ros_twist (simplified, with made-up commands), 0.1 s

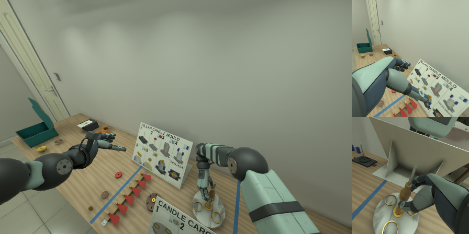R 445 -132 152, -26 -46 -85, -87 49 0, 39, tips 12 13 104, 20 65 105, 5 64 105, -9 34 55. L 453 253 440, 63 -55 -55, -66 -76 0, 81, tips 13 10 103, 18 -89 104, 3 -89 105, -11 -90 102. Base. Camera 144 11 747, 86 7 -51, 8 -100 0

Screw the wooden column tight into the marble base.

right_twist: {linear: {x: 0.000, y: 0.000, z: 0.000}, angular: {x: 0.02, y: 0.02, z: 0.23}}
right_gripper: {position: 0.039}
right_thumb: {thumb_x: 0.000, thumb_y: 0.000, thumb_z: 0.000}
right_index: {index_x: 0.000, index_y: 0.000, index_z: 0.000}
right_middle: {middle_x: 0.000, middle_y: 0.000, middle_z: 0.000}
right_ring: {ring_x: 0.000, ring_y: 0.000, ring_z: 0.000}
left_twist: {linear: {x: 0.000, y: 0.000, z: 0.000}, angular: {x: 0.00, y: 0.00, z: 0.00}}
left_gripper: {position: 0.081}
left_thumb: {thumb_x: 0.000, thumb_y: 0.000, thumb_z: 0.000}
left_index: {index_x: 0.000, index_y: 0.000, index_z: 0.000}
left_middle: {middle_x: 0.000, middle_y: 0.000, middle_z: 0.000}
left_ring: {ring_x: 0.000, ring_y: 0.000, ring_z: 0.000}
cmd_vel: {linear: {x: 0.000, y: 0.000}, angular: {z: 0.00}}
